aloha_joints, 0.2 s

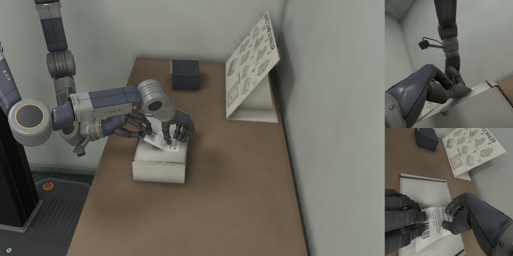R joints 29 60 -78 65 74 -57 -30, 585 -85 92, -3 -5 -100, 54 84 -5, 19, tips 15 29 125, 21 63 125, 4 63 125, -12 65 122, -27 67 109. L joints -56 22 -7 47 72 79 -61, 505 -98 112, 92 13 -38, -37 -10 -92, 0, tips 15 -39 124, 22 -49 125, 4 -52 125, -13 -47 121, -28 -49 109. Torso joints 641. Base. Camera 766 -1025 895, -10 78 -62, 99 16 4
[-0.985, 0.383, -0.116, 0.821, 1.251, 1.374, -1.072, 0.00, 0.015, -0.039, 0.124, 0.022, -0.049, 0.125, 0.004, -0.052, 0.125, -0.013, -0.047, 0.121, -0.028, -0.049, 0.109, 0.514, 1.055, -1.356, 1.128, 1.294, -0.995, -0.517, 0.20, 0.015, 0.029, 0.125, 0.021, 0.063, 0.125, 0.004, 0.063, 0.125, -0.012, 0.065, 0.122, -0.027, 0.067, 0.109, 0.641, 0.000, 0.000, 0.000]

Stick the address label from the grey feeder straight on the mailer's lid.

[-0.984, 0.383, -0.116, 0.821, 1.251, 1.373, -1.073, 0.00, 0.015, -0.048, 0.121, 0.020, -0.041, 0.121, 0.004, -0.048, 0.123, -0.013, -0.047, 0.121, -0.028, -0.049, 0.109, 0.517, 1.047, -1.357, 1.124, 1.293, -0.990, -0.525, 0.22, 0.015, 0.029, 0.125, 0.021, 0.065, 0.126, 0.003, 0.065, 0.126, -0.012, 0.065, 0.122, -0.027, 0.067, 0.109, 0.641, 0.000, 0.000, 0.000]
